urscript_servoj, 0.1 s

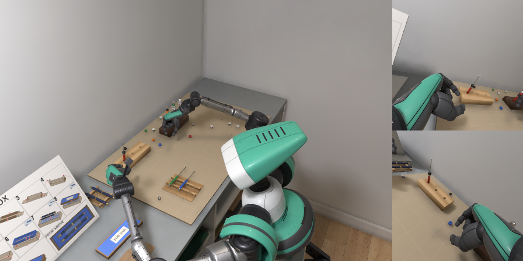R joints 103 70 -63 94 89 -70 17, 615 -325 92, 4 19 -98, 98 16 7, 11, tips 15 28 125, 15 66 126, 6 43 74, -10 40 66, -22 39 60. L joints 100 45 -72 94 86 -34 67, 667 15 127, 4 -87 -50, -100 0 -9, 11, tips 15 -28 125, 15 -66 125, 6 -43 74, -10 -41 66, -22 -39 60. Torso joints 123. Base. Camera 10 905 1092, 29 -76 -58, -93 -36 1
servoj([1.7893, 1.2258, -1.1041, 1.6396, 1.5556, -1.2274, 0.2981]) # right
rq_move(225) # right
set_thumb([0.015, 0.028, 0.125]) # right
set_index([0.015, 0.066, 0.126]) # right
set_middle([0.006, 0.043, 0.074]) # right
set_ring([-0.010, 0.040, 0.066]) # right
set_little([-0.022, 0.039, 0.060]) # right
servoj([1.7496, 0.7858, -1.2504, 1.6415, 1.4958, -0.5918, 1.1753]) # left
rq_move(225) # left
set_thumb([0.015, -0.028, 0.125]) # left
set_index([0.015, -0.066, 0.125]) # left
set_middle([0.006, -0.043, 0.074]) # left
set_ring([-0.010, -0.041, 0.066]) # left
set_little([-0.022, -0.039, 0.060]) # left
set_torso([0.123])
set_base([0.000, 0.000, 0.0000])

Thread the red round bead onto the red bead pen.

servoj([1.7483, 1.2779, -1.0665, 1.5510, 1.7289, -1.2733, 0.0038]) # right
set_index([0.015, 0.064, 0.126]) # right
set_little([-0.021, 0.039, 0.060]) # right
rq_move(224) # left
set_little([-0.021, -0.039, 0.059]) # left
